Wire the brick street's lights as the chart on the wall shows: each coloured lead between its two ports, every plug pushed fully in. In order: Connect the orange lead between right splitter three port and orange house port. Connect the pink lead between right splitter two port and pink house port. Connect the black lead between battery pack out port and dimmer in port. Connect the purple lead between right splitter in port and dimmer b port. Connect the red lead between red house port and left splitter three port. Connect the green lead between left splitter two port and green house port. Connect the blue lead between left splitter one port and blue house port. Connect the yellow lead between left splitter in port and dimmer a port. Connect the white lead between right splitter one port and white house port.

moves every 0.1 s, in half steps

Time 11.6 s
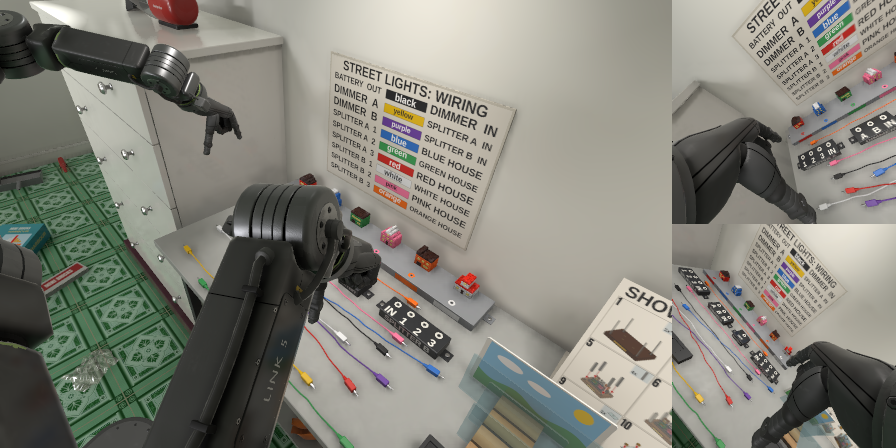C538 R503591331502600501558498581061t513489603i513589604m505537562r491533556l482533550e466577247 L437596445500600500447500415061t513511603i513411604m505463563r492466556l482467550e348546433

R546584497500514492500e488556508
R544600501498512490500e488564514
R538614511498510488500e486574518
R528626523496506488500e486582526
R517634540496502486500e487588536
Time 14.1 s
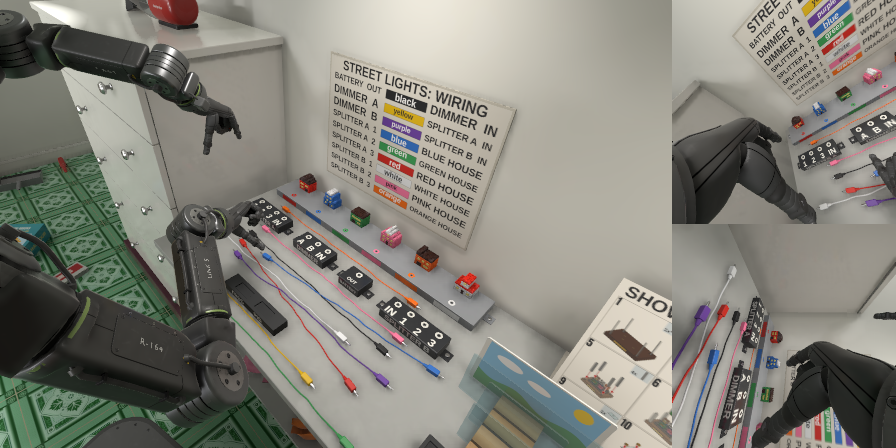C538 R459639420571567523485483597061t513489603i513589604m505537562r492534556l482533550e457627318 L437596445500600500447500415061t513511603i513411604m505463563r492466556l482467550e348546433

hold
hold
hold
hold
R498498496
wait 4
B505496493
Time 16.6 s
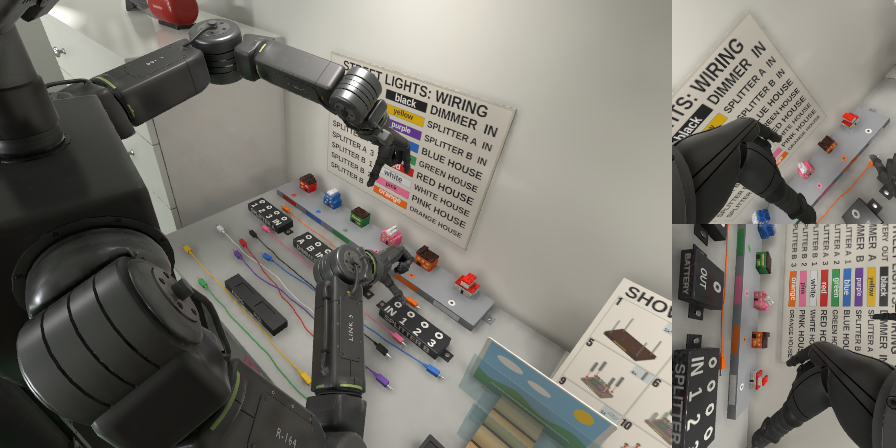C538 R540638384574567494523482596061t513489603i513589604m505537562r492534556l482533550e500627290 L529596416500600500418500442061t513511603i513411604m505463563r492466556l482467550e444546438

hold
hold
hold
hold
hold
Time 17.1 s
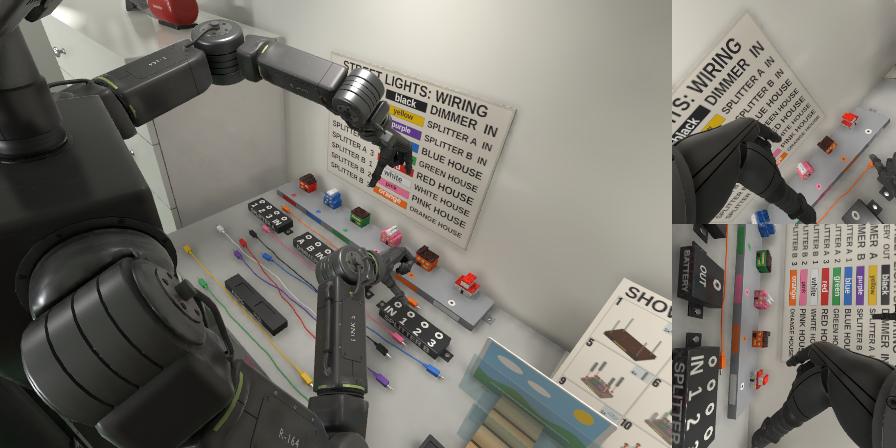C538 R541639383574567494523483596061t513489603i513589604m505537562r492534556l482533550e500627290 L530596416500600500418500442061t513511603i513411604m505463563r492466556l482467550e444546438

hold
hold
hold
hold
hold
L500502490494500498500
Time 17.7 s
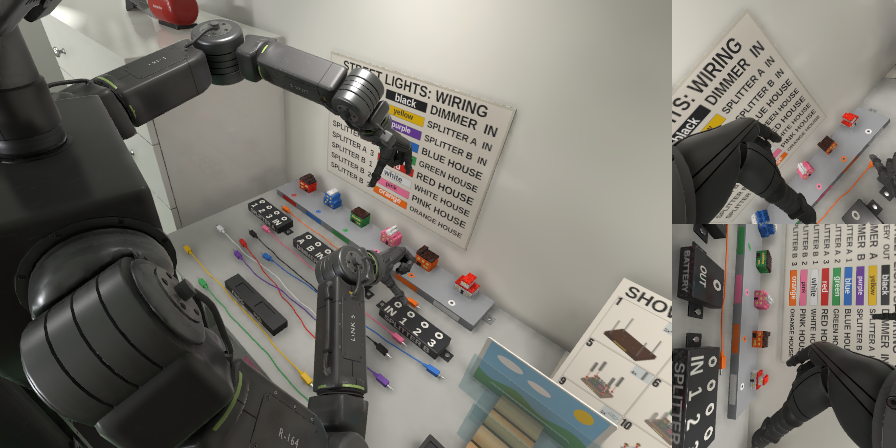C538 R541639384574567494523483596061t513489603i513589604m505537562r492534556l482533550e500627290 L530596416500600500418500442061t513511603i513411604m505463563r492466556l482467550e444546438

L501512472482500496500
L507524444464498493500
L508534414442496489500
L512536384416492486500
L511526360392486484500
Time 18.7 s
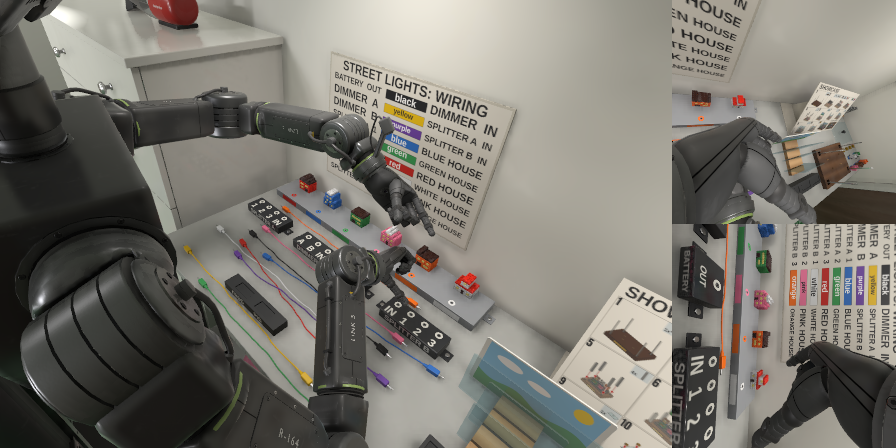C538 R541639384574567494523483596061t513489603i513589604m505537562r492534556l482533550e500627290 L535594372525528407427442463061t513511603i513411604m505463563r492466556l482467550e441577441

L492326520268454508500e435672469
L486328610258452510500e425674453
L472366705252450511500
L453436783252446511500
L424520829256442508500
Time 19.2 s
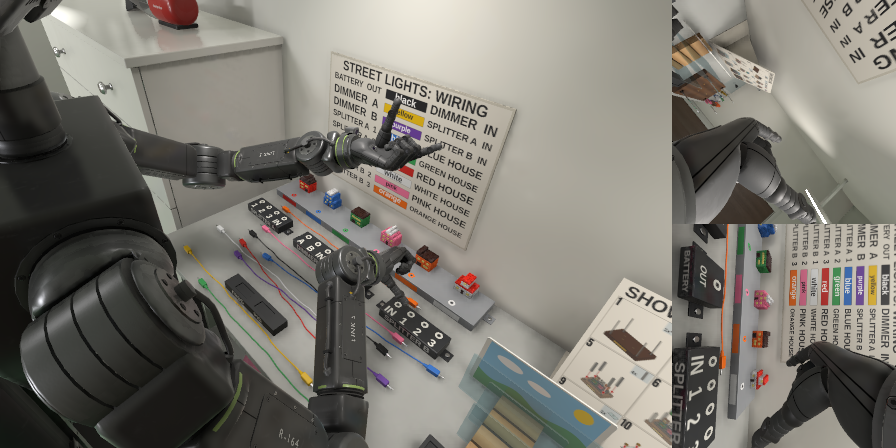C538 R541639383574567494523483596061t513489603i513589604m505537562r492534556l482533550e500627290 L533560395552416482430447547061t513511603i513411604m505463562r492466556l482467550e426607434

L388606842266438504500
L352676821282434500500
L319724779300428496500
L294746724320424495500
L281746666340424495500e384552408
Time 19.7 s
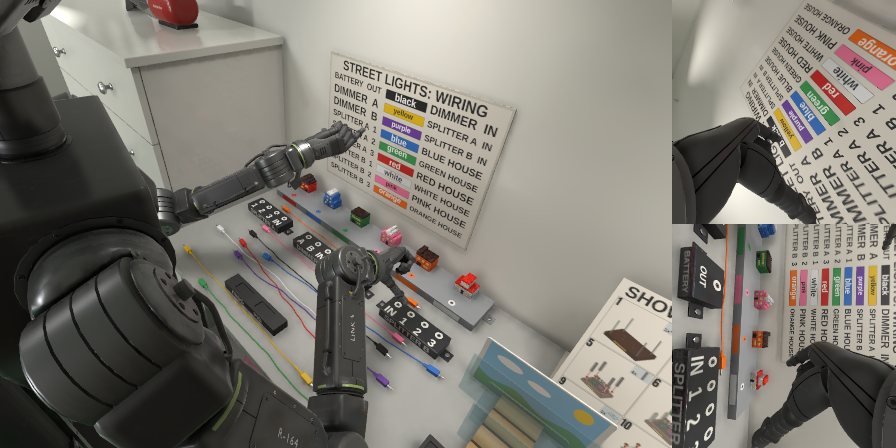C538 R541639384574567494523483596061t513489603i513589604m505537562r492534556l482533550e500627290 L501597463527495596407525528061t513511603i513411604m505463562r492466556l482467550e401629418

L282726610362426495500e395534420
L295694568386430496500e407520430
L319658535408438498500e423512441
L352620515430448499500e441506453
L390584502450462501500e459504467
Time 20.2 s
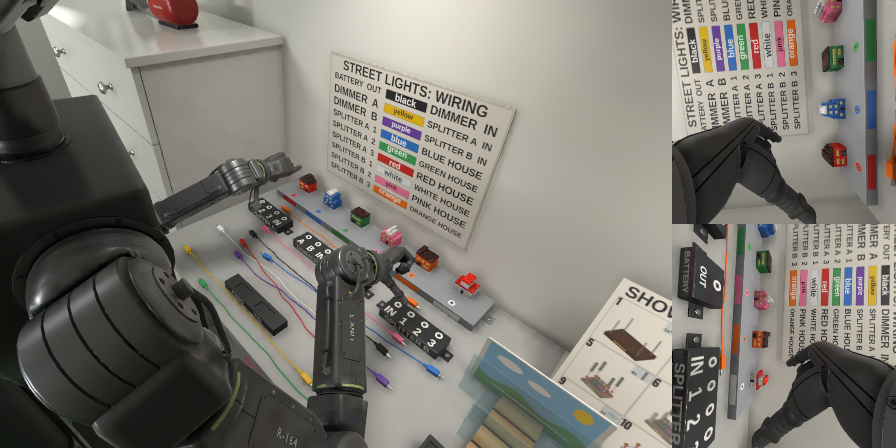C538 R541639384574567494523483596061t513489603i513589604m505537562r492534556l482533550e500627290 L464634474491559580409527469061t513511603i513411604m505463562r492466556l482467550e381633405

L432550497470474501500e478502480
L464524497e490502490
Le498500496
hold
hold
hold
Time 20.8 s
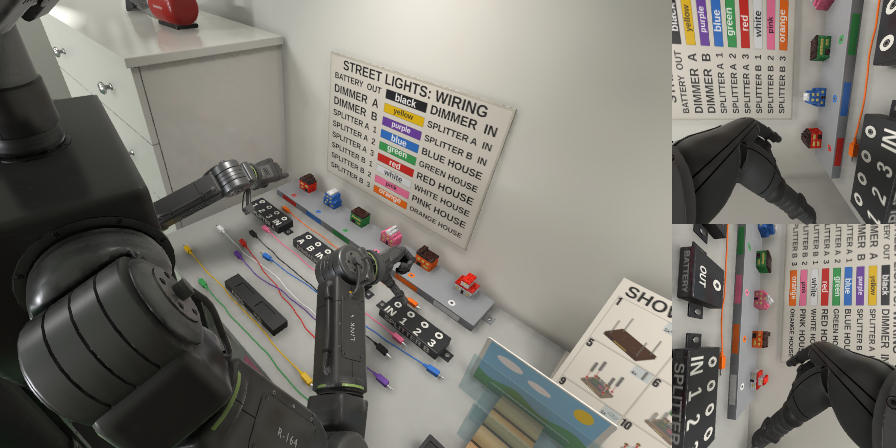C538 R541639384574567494523483596061t513489603i513589604m505537562r492534556l482533550e500627290 L457639474484567573412523459061t513511603i513411604m505463562r492466556l482467550e378633402

hold
hold
hold
L498496498
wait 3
R506498506t500501500i500499500 L506498504t500499500i500502500
R516498514502498498500t500503501i500497501 L514498512498498502500t500497501i500503501
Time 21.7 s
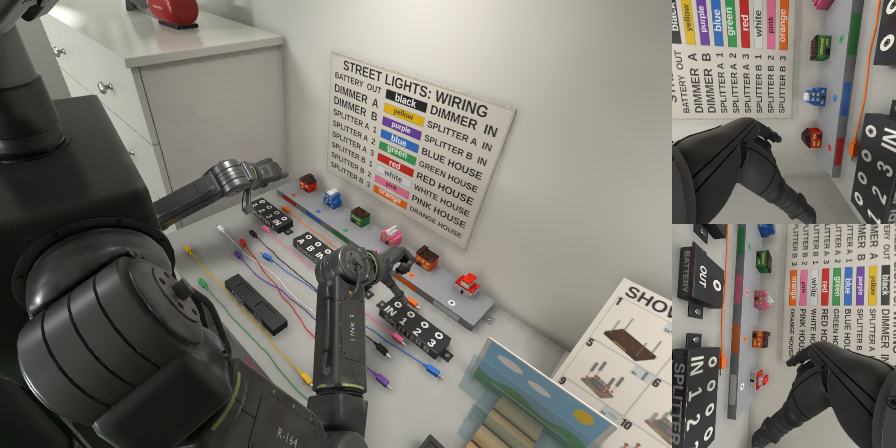C538 R541639384574567494523483596060t513489603i513589604m505537562r492534556l482533550e500627291 L457639474484567573412523459061t513510603i513411604m505463562r492466556l482467550e378633402

R528500525502496496500t500512503i500489503m500500498r500500498l500500499 L526498524492492504500t500488503i500511503m500500498r500500498l500500499
R539500535504494496500t500508501i500492501m500499500r500500499l500500501 L535500533486486506500t500492501i500507501m501500500r500501500l500501500
R543500547502498498500m500500501l500500501 L541498541482480508500m500500501r500501500
R545498551500504500500i500499499m500500501r500500501 L541496545480478508500i500501499m500500501r500500501l500500501
R537498549498514504500t500502499i500497499 L535496541480480506500t500498499i500503499
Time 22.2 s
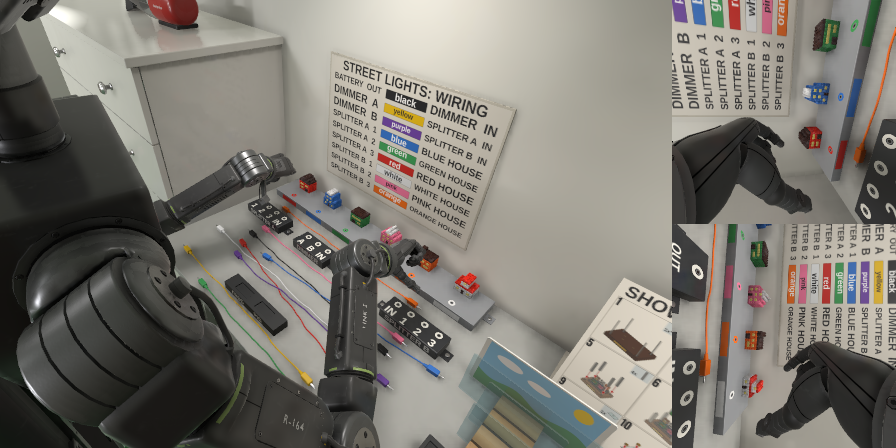C538 R547639390575566496521481596046t513499605i513579606m505536563r492534555l482533550e503625297 L463639480476571566415517451047t513501605i513421606m505463563r492467555l482468550e392633408

R525498542496520508500t500504500i500495500 L525496536482482504500t500496500i500504500
R513504532494524512500t500505500i500495500 L512504524486486504500t500496500i500505500
R504512522492526512500t500505500i500494500 L506512516488488502500t500495500i500506500
R500528514492528514500i500495500 L502528510490490502500
R500542510492528514500t500506500i500495500 L498542508492492502500t500494500i500505500
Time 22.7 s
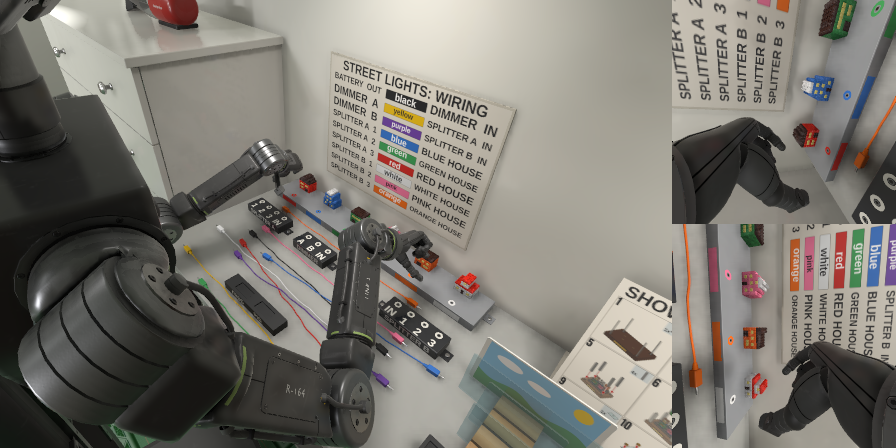C538 R552641398568571482538487592036t513505604i513571605m505537563r492534556l482533550e501624311 L466641486466577554421508439037t513495605i513429605m505463563r492466556l482467550e402631412

R498556508494530514500t500509500i500495500 L498556506494492502500t500491500i500505500
R498566506494528514500t500506500i500495500 L496566502494492502500t500494500i500505500
R498570506496528516500t500504500i500495500 L498572500492492502500t500492500i500505500
R498572504496528516500t500505500i500495500 L498572500t500495500i500505500
R498566502496528516500t500505500i500495500 L498568500494494500500t500495500i500505500
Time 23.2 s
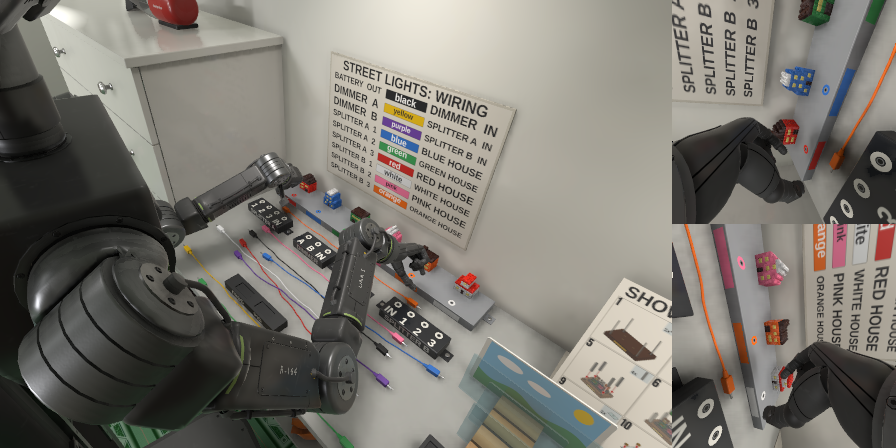C538 R552654399555576466556496583024t513513605i513564605m505537563r492534556l482533550e496623321 L466654487462579548424503435024t513485605i513436605m505463563r492466556l482467550e403632410

R498560502496528516500t500506500i500495500 L498560500494494500500t500497500i500505500
R498548500498526514500i500496500e501476546 L498550498494494500500t500496500i500505500
R500540500498524514500t500504500i500496500e511472540 L500540498494494500500t500496500i500505500
R502528498498520510500t500504500i500496500e515472530 L500528498t500496500i500504500
R502518498500514508500t500501500i499500500e512478522 L500518498t500499500i500501500
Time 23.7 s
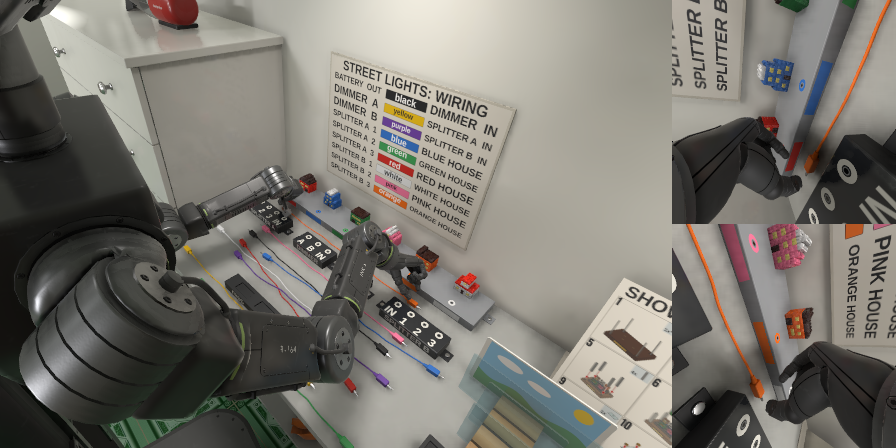C538 R551664399541580456570504572014t513520605i513557605m505537562r492534556l482533550e496619329 L466664487460581544427500432015t513480605i513443605m505463562r492466556l482467550e405633409

R500508498t500505499i500495499m500500499r500500499l500500499 L498510498498498500500t500494499i500506499m500500499r500500499l500500499
R500502498t500502500i500499500m499500500r500500499 Lt499498500i499501500m500501500l501500500
Rt500503499i500497499m500500499 Lt500497499i500503499m500500499
Rt500507499i500494499m500500498r500500499l500500499 L500498498t500501500i500498500m500500501
Rt500501500i500499500m500500501r500500501l501500500
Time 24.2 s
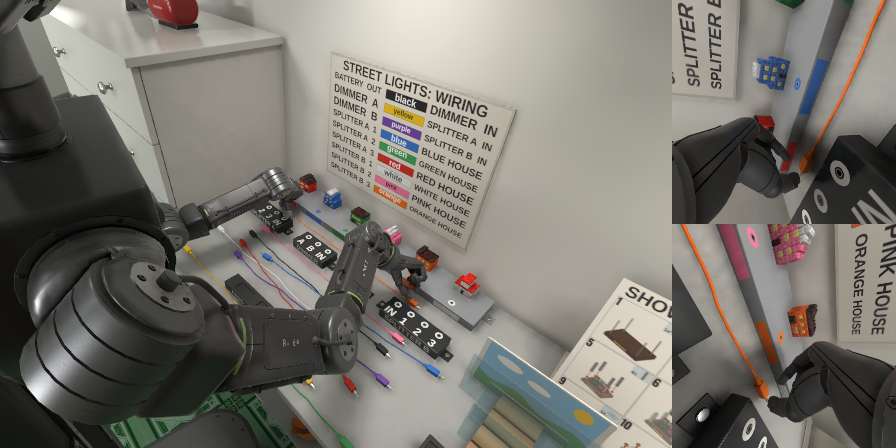C538 R551666399538581455572505569007t513525604i513553604m505536561r492534555l482533549e497618330 L466666487460581542427500431009t513476604i513446605m505464562r492466555l483467550e406633409

Rt500504499i500496499m500500499r500500499
Rt499496501i499504501m500500502r500500501l500500501
hold
Rm500500501
Ri500501500
hold
R500498496
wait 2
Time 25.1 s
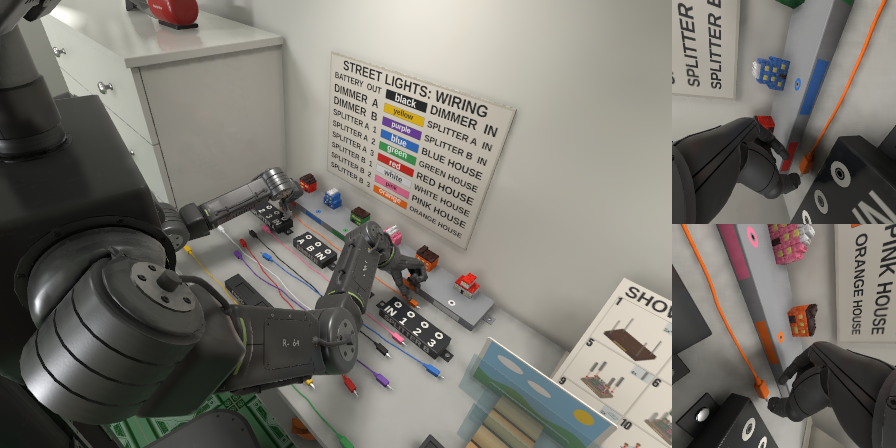C538 R551666399538581455572505569010t512523605i513555605m505536562r492534555l482533550e497618330 L466666487460581542427500431011t513477604i513444605m505463563r492466555l483467550e406633409

hold
R500504496 L500502496
R498508498e506494504 L500508496
R498516498e508490506 L502514496
R498520498e508490508 L502520496
R500522498500500502500e506490508 L500522496502498500500
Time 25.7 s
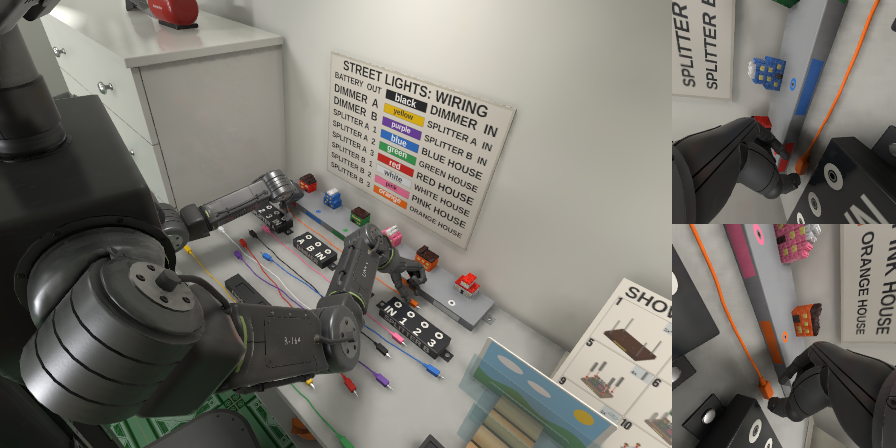C538 R551668399538581455572505569010t512523605i513555605m505536562r492534555l482533550e498617331 L466668487460581542427500431011t513477604i513444605m505463563r492466555l483467550e406633408

R500522496t500504500i500498500e506492508 L500522496t500498500i500501500
R500516498t500506500i500496500e506492508 L500518496t500496500i500503500
R498512498500500500500e506492506 L500512498500500500500
R498506496502500498500t500505500i500496500e508494500 Lt500496500i500503500
R498502496504500496500t500505500i500496500e508496494 Lt500497500i500503500
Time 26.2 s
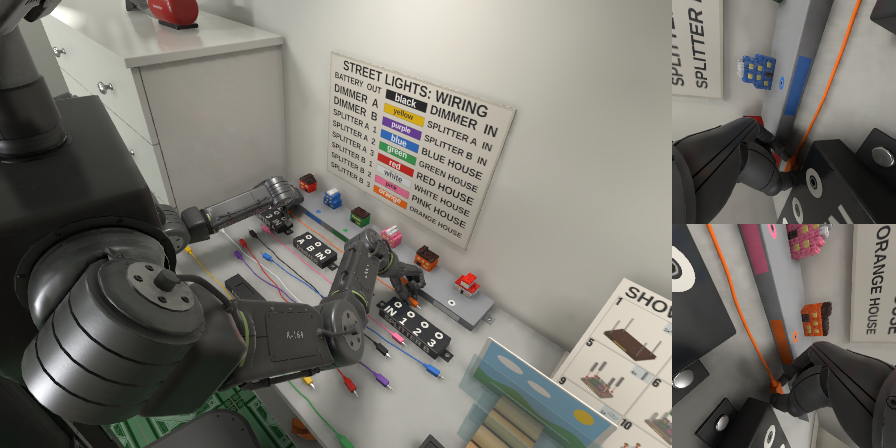C538 R551671399538581455572505569003t512528605i513552605m505536562r492534555l482533550e499616331 L466672487459581542428500431006t513473604i513447605m505463563r492466555l483467550e407633408

R498500496506500494500t500503500i500499500e506502490 Lt500497500i500503500
R498500494506500494500t501504498i501496498 Lt500497500i500503500
Rt502508497i502491497m500500498r500500498l501500498 Lt500496500i500501500
Rt502510496i502489496m500500497 Lt500498499i500503499m500500499
R498498498502500498500r500500497 Lt500494498i501507498m500500498r500500498l500500498
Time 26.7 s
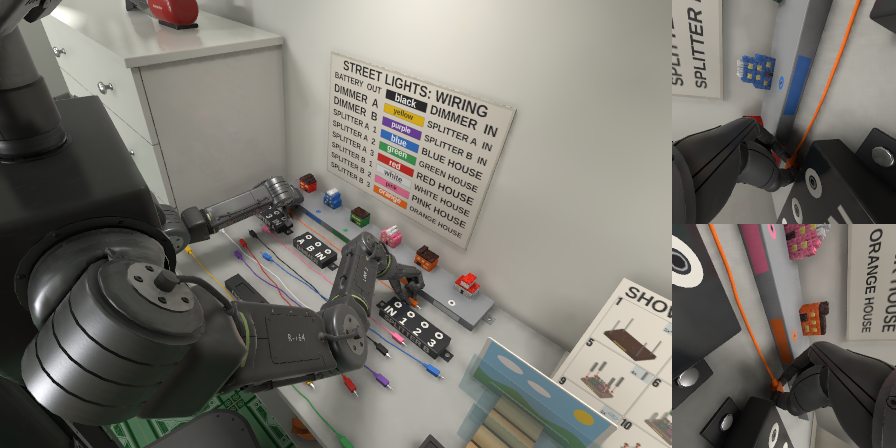C538 R551672399540581457572501569001t513530604i514550605m505536561r492534554l482533549e500617329 L466672487459581542428500431003t513471605i513449605m505463563r492466555l483467550e407633408

Rm500500497l501500498 Lt501491497i502510497m500500497
Rt501509497m500500497r500500498 Lr500500497
Rr500500498l500500498 Lt501490497i501509497m500500497l501500498
Lr500500498
R500494498m500500497r500500498l500500498 L500496498m500500497r500500498l500500498
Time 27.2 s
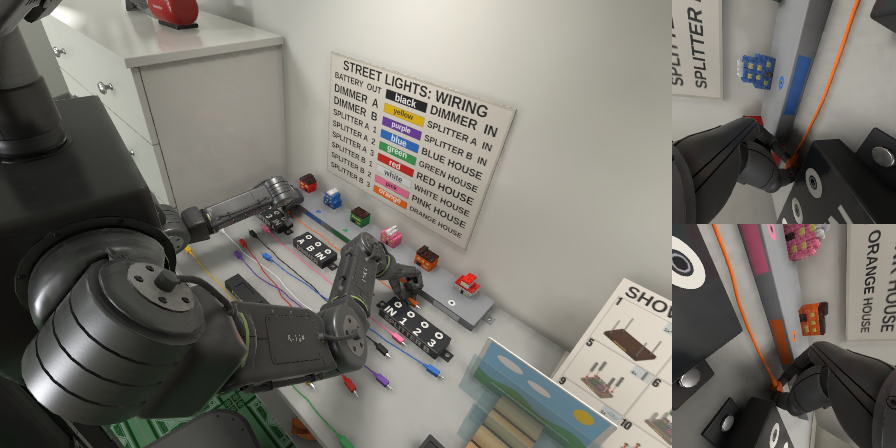C538 R551672399541581457572500569001t513530604i514550605m505537557r492533551l482533546e500617329 L466672487459581542428500431001t513470604i513450605m505463559r492466552l483467547e407633408

R500482498 L500488498r500500498l500500498
R500460496506500500500i501491497r500500498l500500498 L504474498
R500432496518500498500m500501498r500501498 L514458496502500498500m500500497r500500498l500500498
R502412492530498495500 L526444488504500492500
R504404490540498495500 L544436473508500480500
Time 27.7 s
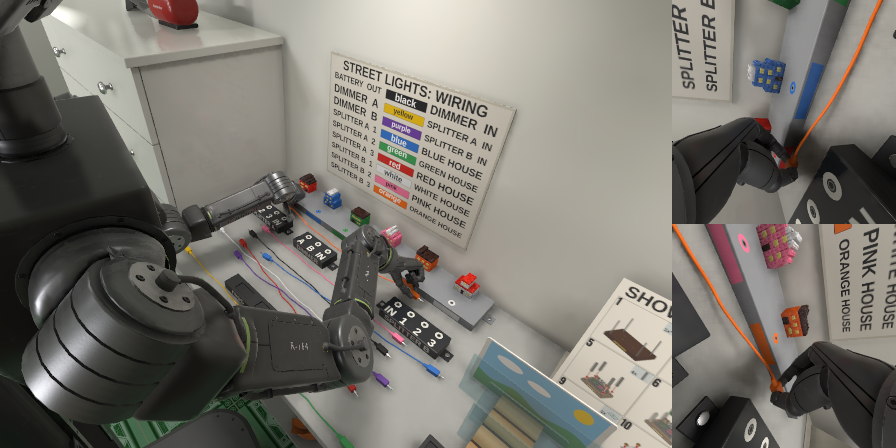C538 R551665399541583462572496569001t513530604i513550605m505537554r492534549l482533544e502618324 L467668487460581543428501431001t513470604i513450605m505463556r492467549l482467545e407633408

R510406486546498497500 L559434457509500468500m500499498r500499499l500499499e508506482
R514416482546498499500r500501499l500501499 L573438443509502458500e502506484
R520426478546498501500e525504432 L585442430507502452500e498502492
R526440474544500503500 L595450418505504448500e502502494
R529452471544502505500 L602458410501506448500r500499499l500499499e508500494
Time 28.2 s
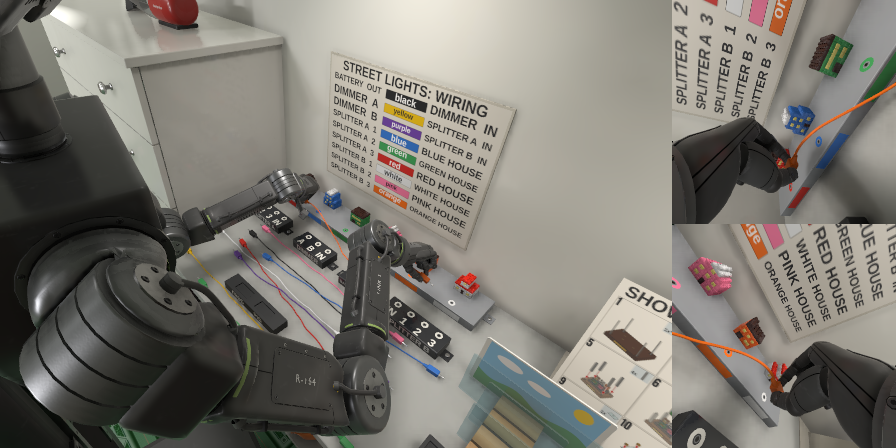C538 R554647397542590491571474565001t513530604i513550605m505538553r492535547l482534543e507620310 L483655476483586548431524432002t513470604i513450605m506462553r492466548l482466544e408634405

R533466467542502507500r499501499l500501500 L608464404497508448500e516498498
R535476465542504509500 L610472402493508448500e522496498
R535486461542506511500 L610478402489508448500e526492506
R533492459542508515500 L610484402485510450500r499499499e530492507
R531496457542510517500 L608492402481512452500e534488511
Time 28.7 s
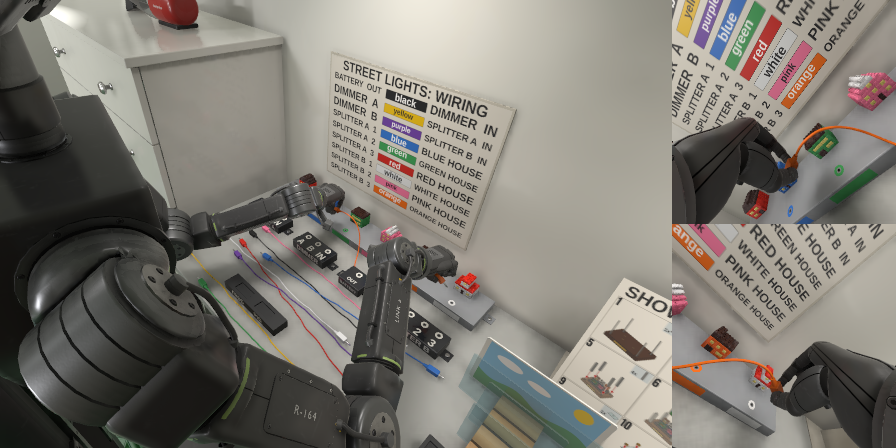C538 R560643392536592514574462555001t513530604i513550605m505538553r491536547l481535543e508621298 L504650459513588545439543434002t513470604i513450605m506462553r492465547l482465543e412633405

R529498455542512517500 L608498402477512452500e540484515
R527500453540516517500 L608502402473514454500e546480521
R523500452538518519500 L608506404469514457500e552476521
R521500452538520521500 L606508406465514461500e560478505
R517500450538524521500 L602512408463514465500e564482483
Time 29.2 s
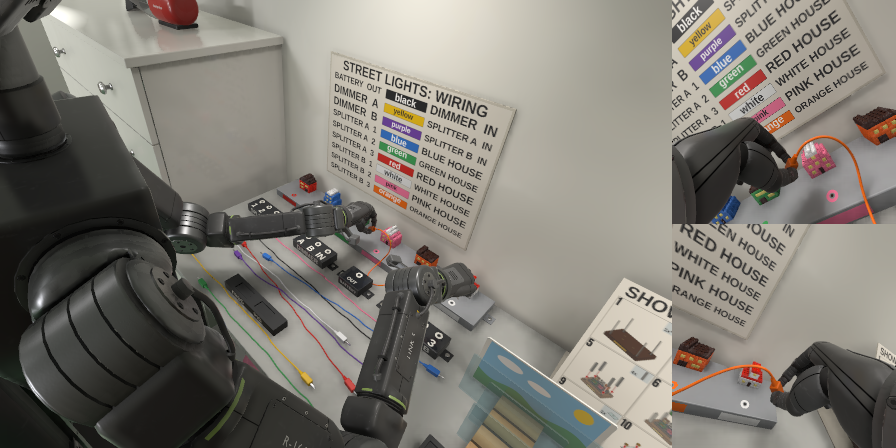C538 R566643383526589538585460534001t512530604i513550605m505538553r491536547l481535543e505624288 L529650438545585527449549430002t513470604i513450605m506462553r491464547l482465543e421630408

R511504450538526523500 L596512414459514467500e563486469
R505508452538528523500 L589514422457514471500
R499514456536530523500 L575516437455514473500
R493520460536532521500 L563516449456514477500
R489528466534532521500 L547518463456512481500
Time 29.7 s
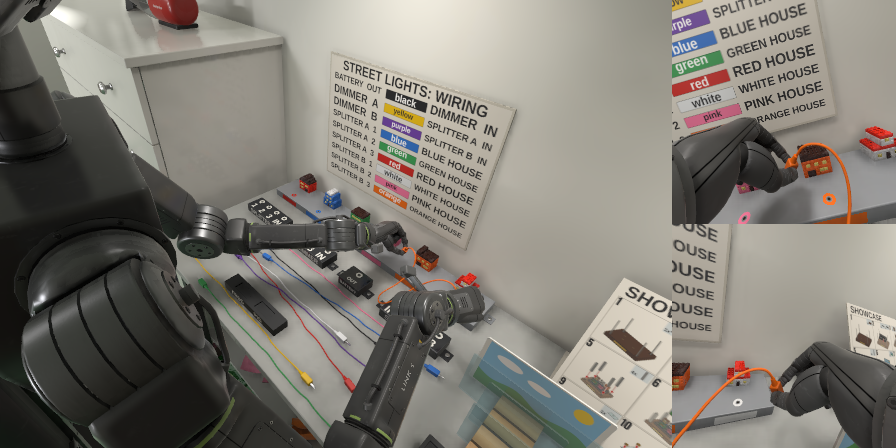C538 R567644374521580556595470508001t512530604i513550605m505538553r491536547l481535543e497628283 L547653422563578499451538422002t513470604i513450605m506462553r491464547l482465543e432627402

R485534470534534521500 L536516475456512485500
R484540476532534521500 L524516488454510489500
R482542480532536519500 L514514496454510491500
R482540484532536519500e431528533 L506512504456510493500
R484536486532536517500e442522527 L502510506458508497500
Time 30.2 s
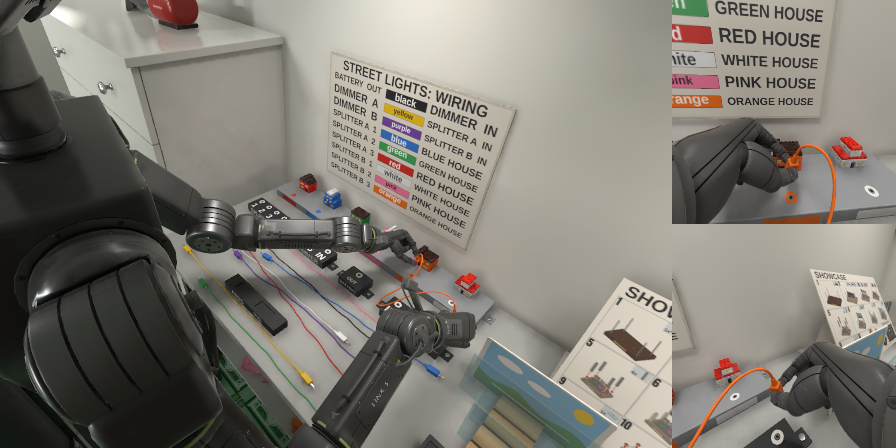C538 R565652370525569568597485480001t512530604i513550605m505538553r491536547l481535543e483635286 L553656418568567471447518417002t513470604i513450605m506462553r491464547l482465543e436624404

R486532488530534517500e458514519 L500506508462508499500
R488526492526530514500e474508512 L500504506468506501500
R492518494520522510500e486504508 L498502504478504500500
R494510498512514506500e496502504 L498500504486502500500
R496504498506508504500e500500502
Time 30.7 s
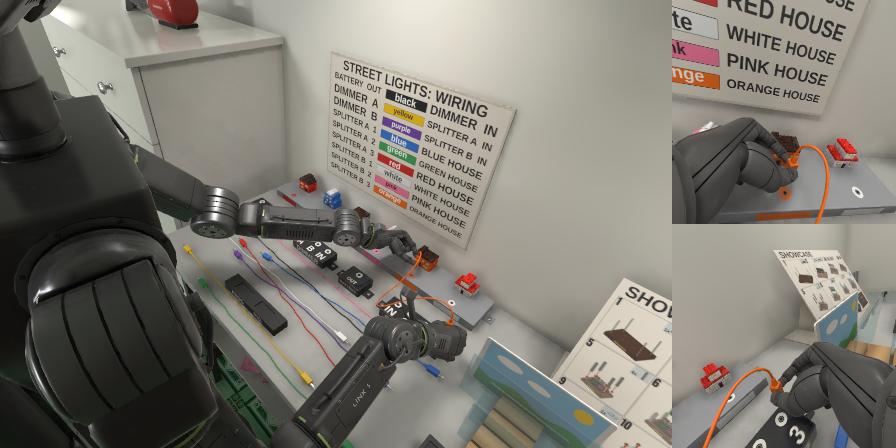C538 R563656368532559574592499461001t512530604i513550605m505538553r491536547l481535543e477637288 L554657419567560456445501417002t513470604i513450605m506462553r491464547l482465543e437621410

hold
hold
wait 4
R498498502
hold
L496498500
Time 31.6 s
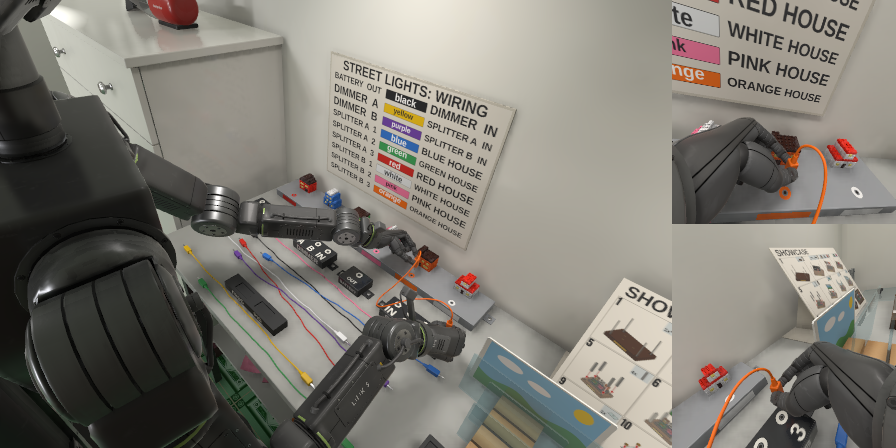C538 R563657369532559574591501459001t512530604i513550605m505538553r491536547l481535543e477637289 L554657419567559455444500417002t513470604i513450605m506462553r491464547l482465543e437620411

hold
hold
hold
R492500502e500500498 L494502494
R486504504502500498500e500500496 L492504490
R484508506e502500494 L490508488
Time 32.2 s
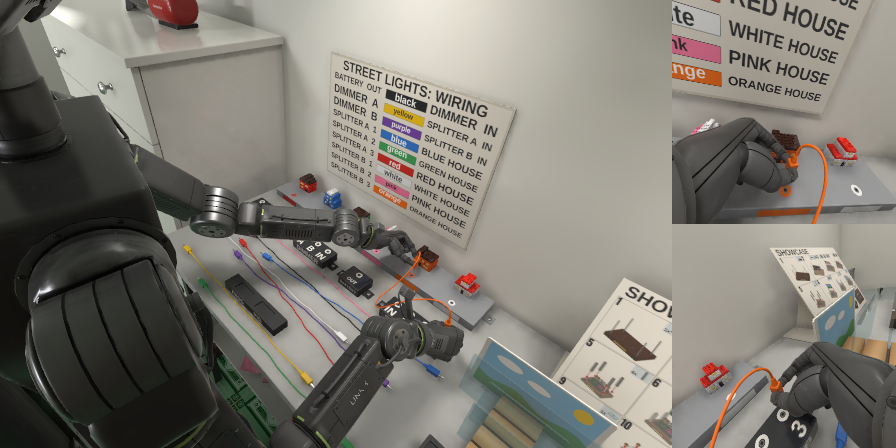C538 R562657369533559574591500459001t512530604i513550605m505538553r491536547l481535543e477637288 L553658418567559455444500417002t513470604i513450605m506462553r491464547l482465543e436621411

R484512506e504498494 L488508490498500498500
R488512504 L492510492
R492512502 L494510496
R496512500 L496510498
R496512500 L498510498
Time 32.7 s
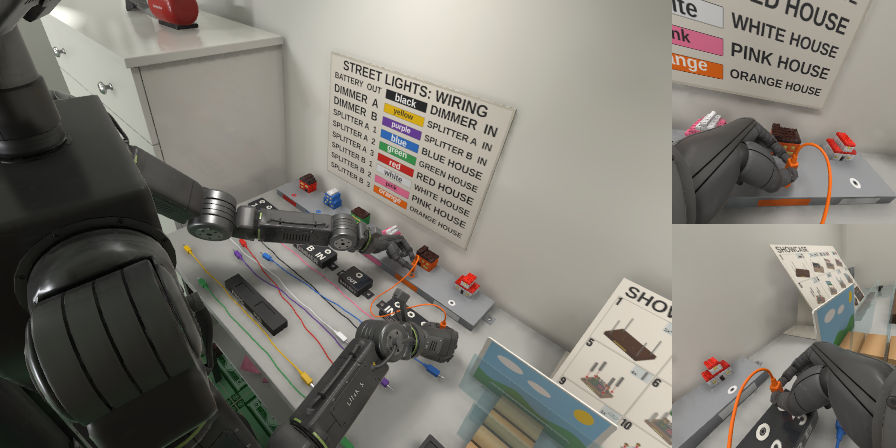C538 R561660370533558574591500459001t512530604i513550605m505538553r491536547l481535543e477637288 L552660417567558454444499417002t513470604i513450605m506462553r491464547l482465543e435622410

R498510500 L498510498
R498508500 L498508498502500502500
R498506500496500502500 L498504500508500510500
R498504500494500504500 L500500500512500518500
R498502500494500504500 L500498498510500518500
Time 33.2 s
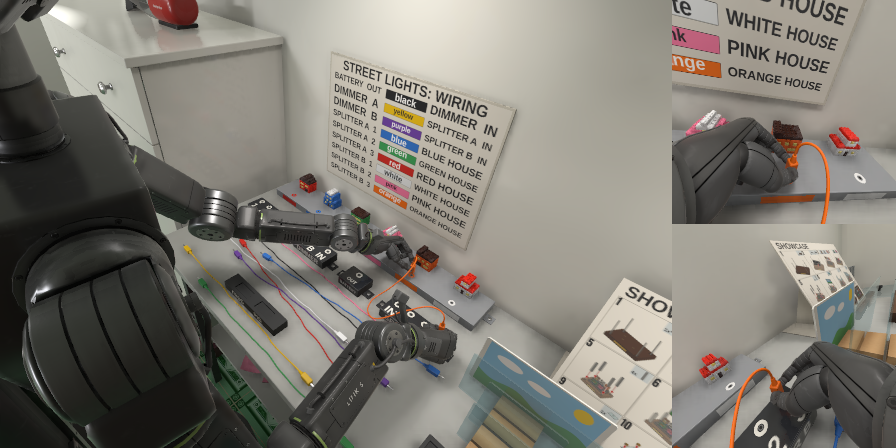C538 R560661370532560573591500459001t513530604i513550605m505538553r491536547l481535543e477637288 L552661417564563457444500417002t513470604i513450605m506462553r491464547l482465543e436622409

L500498498
hold
L498500500502500502500
hold
hold
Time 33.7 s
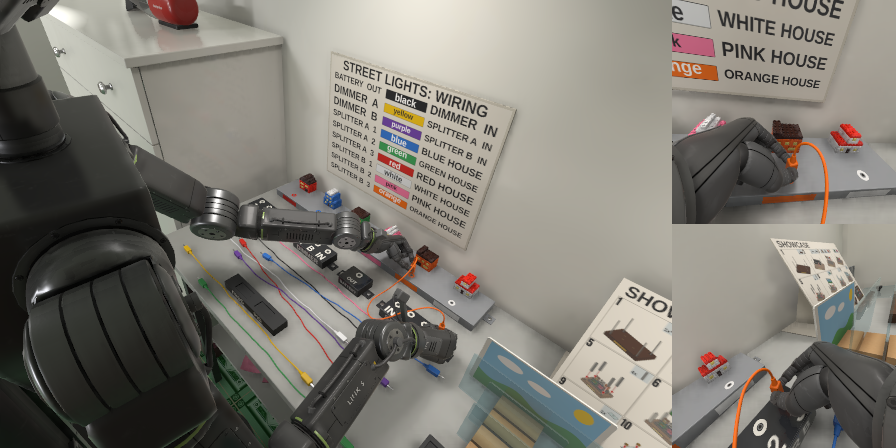C538 R560661370532561573591501459001t513530604i513550605m505538553r491536547l481535543e478637288 L552661417562567458444500417002t513470604i513450605m506462553r491464547l482465543e437621409

hold
R498502502t501512496i502487496 L498502498t501487496i502512496r500500501
R498504502t502522491i504478490m500500501r500500501 L498504496t503478490i504521490m500500501l501500501
R498508502t504529485i506472484 L498508496t504471485i506528485
R498512500i506472484m500500499 L498510498m500501500
R498514500t504529485i505472484m500500499 L498514498i506529484m500500499
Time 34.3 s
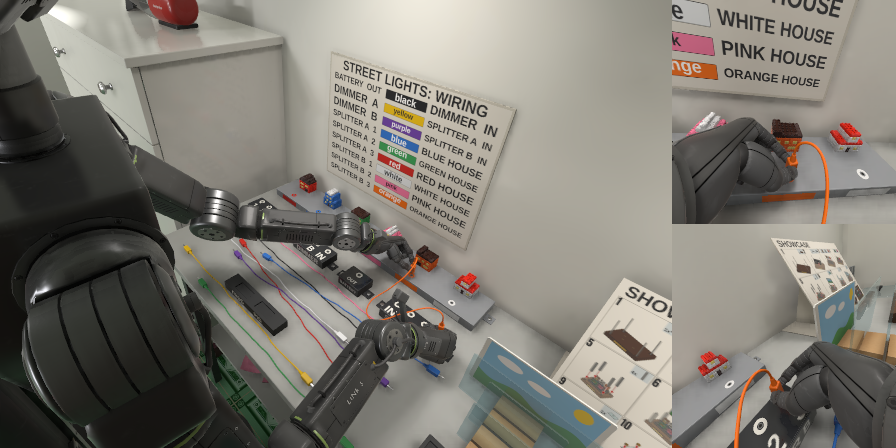C538 R560662370532561573591500459000t513531604i514549605m505538554r491536548l481535543e478637288 L552662417562567458444500417000t514469604i513450605m506462554r491464548l482465543e437621409

R498516500r500500499 L498516498r500500499l500500499
R498514502 L498514498
R498514502 L498512500
R498514502 L498514500
R500516502 L500514498
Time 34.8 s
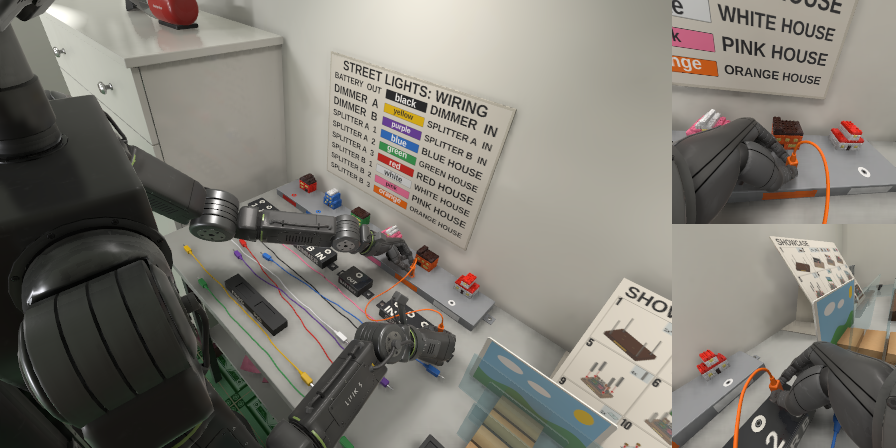C538 R560663370532560573591500459000t514531604i514549605m505538553r491536547l481535543e477637289 L552663417562566458444500417000t514468604i513450605m506462553r491464547l482465543e438621408

R500516502 L500516498
R500516502 L500516498
R498518502 L500518498
L500518498
R498520502498500502500 L500520498
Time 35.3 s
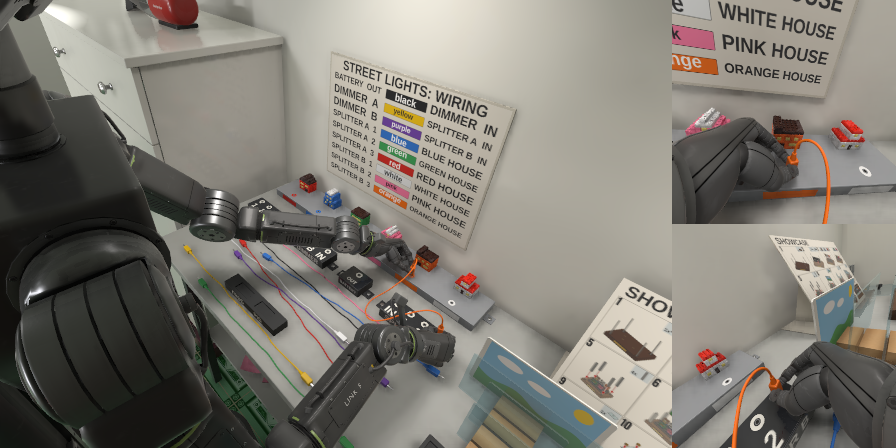C538 R560664370532560573591500459000t514531604i514549605m505538553r491536547l481535543e477637289 L551664417562566459444500417000t515468604i513450605m506462553r491464547l482465543e438621408

R500516504 Lt501472485r500499500
hold
L498514498
hold
hold
R498506502500500500500t500522490i503477489 L498506498500500500500t499479490i504523489
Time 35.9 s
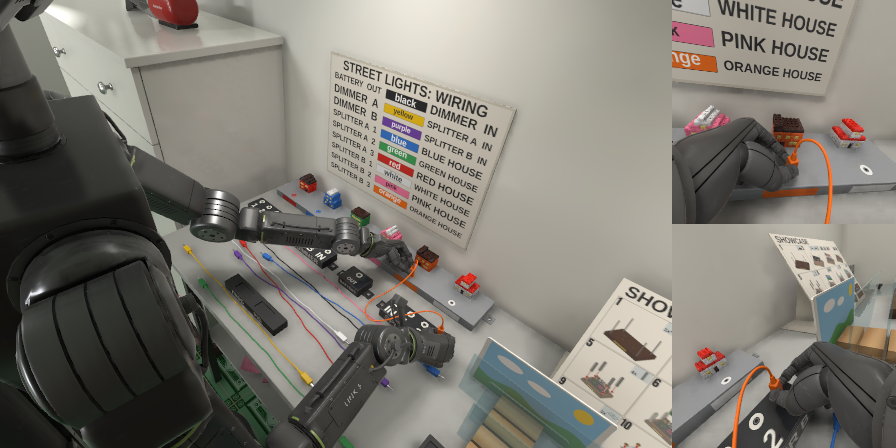C538 R560664370533560573591500459000t515531604i514549605m505538553r491536547l481535543e477637289 L552665417563566459444501417000t515468604i513450605m506462553r491464547l482465543e439621408

R498498500t500508497i501492497 L498498498t499492497i501508497
R498496500t500499500i500501500 L498496498t500501500i499500500
R498496500500500500500t500499500 Lt500501500i499499500
Rt500498500i499501500 Lt500502500i500499500
Rt500498500i499501500 Lt500502500i500498500
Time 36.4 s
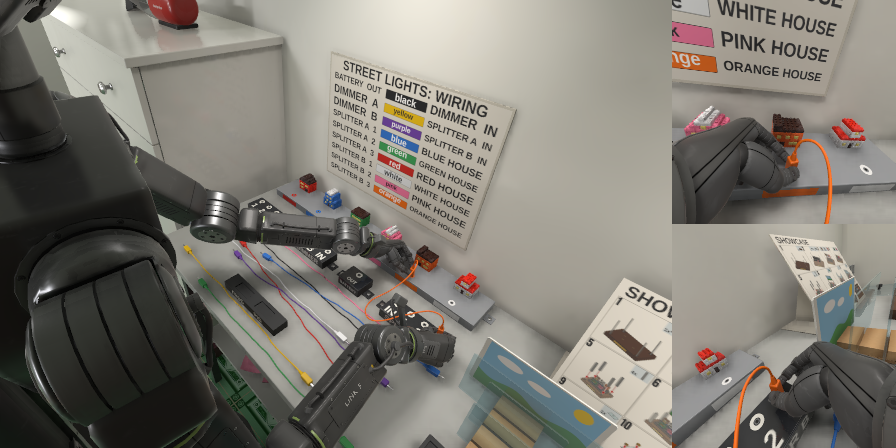C538 R560664370533560573591500459003t515529604i514552605m505538553r491536547l481535543e476637289 L552664417562566459444500417004t515471604i513448605m506462553r491464547l482465543e438622408

Rt500493500i500505500m500500501r500499501l500500501 Lt500507500i500495500m500500501r500501501l500501501
Rt499493500i499507500m500499505r500498503l500500502 Lt499507500i500494500m500500503r500500503
R498498500m500500505r500499505l500499503 Lt498505500i500496500m500501506r500501504l500501503
Rt499497500i499501500m500500505l501498505 Li500499500m500500505r500503504
R498496500500500498500t499500500i500498500m500500506r500500506l501498505 L498496500t499502501i499500500m500500505r500502505l501501505
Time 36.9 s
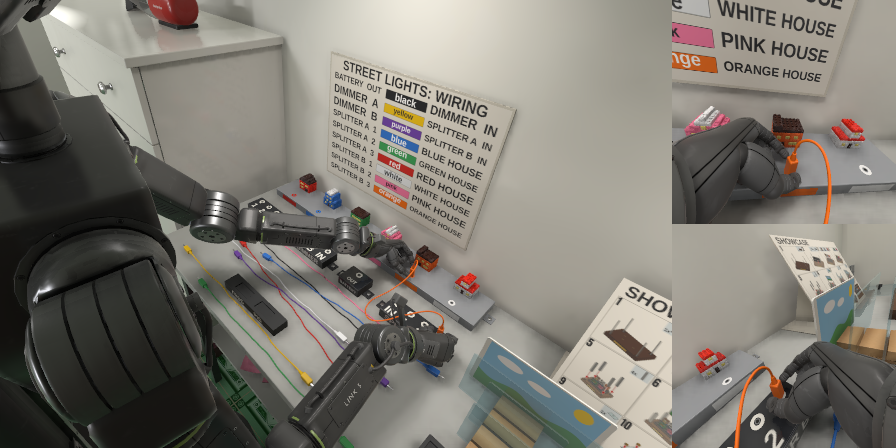C538 R560664370533560573591500459013t514522604i513558605m505537558r491534552l482534547e476637289 L552664417562566459444500417013t513478604i513442605m506463558r492466551l482466545e437622408

R496484496496498496500t499504500m500499504 L496486502502500500500t499502501m500500504e498496512
R494468492492496490500t500509499i501494499m500500501r500500501l501500500e510498482 L494470502504502500500m500501503l500500503
R490440486482494482500t499500500i500499500m500500501r500500501l500500501e513494472 L490444504512506500500m500500501r500500502l500500502
R488416486474490476500t500503499i500495499m499500500r500500499l501500500 L486420504522510500500m500500501
R488406488467488471500t499496501i499501501m500500501r500500501l500500501 L482400508534514499500
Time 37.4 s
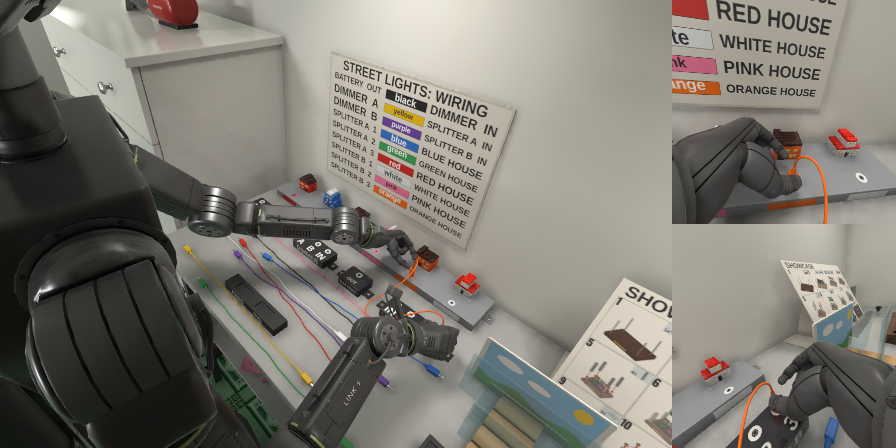C538 R559654368536564568592487463006t513526604i513553605m505536562r491534555l482533550e478637285 L550655417561569462442507419015t513480605i512442605m506463562r492466556l482467550e435621411

R486410494463486469500 L478392508542516499500
R488432502461488469500t500497501m500500501 L472396511546516501500
R486454508461488469500i500501500 L464408513548516503500
R484476510459488471500e522494498 L452428515550514505500
R478488508457488471500 L438450517550512505500
